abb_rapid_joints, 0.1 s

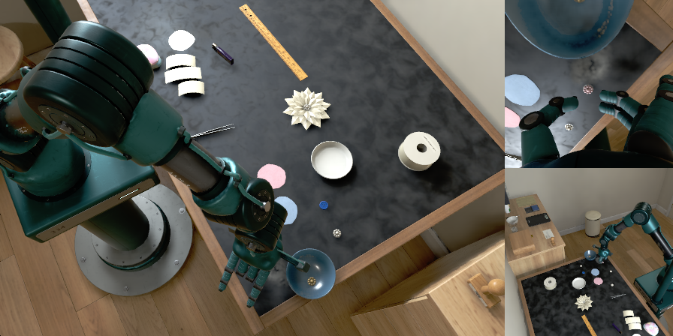R joints -38 38 112 1 29 96, 436 322 29, 2 -1 -100, 52 -85 2, 30, tips 0 -25 128, 35 102 130, 12 24 131, -12 23 130, -35 102 129. Camera 583 220 962, -33 19 -92, 49 87 0
MoveAbsJ [-38.4,38.3,112.2,1.0,29.1,96.4], vmax, fine, tool0;
g_MoveTo 30.3;
Set_thumb [0.0,-25.1,128.0];
Set_index [34.5,101.9,129.5];
Set_middle [11.5,23.6,130.6];
Set_ring [-11.5,23.2,130.4];
Set_little [-34.5,102.3,129.4];

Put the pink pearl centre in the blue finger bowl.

MoveAbsJ [-38.6,38.6,111.9,1.5,29.3,96.7], vmax, fine, tool0;
Set_thumb [0.0,-25.6,128.1];
Set_index [34.5,101.3,130.0];
Set_middle [11.5,23.7,130.5];
Set_ring [-11.5,23.2,130.3];
Set_little [-34.5,102.0,129.5];
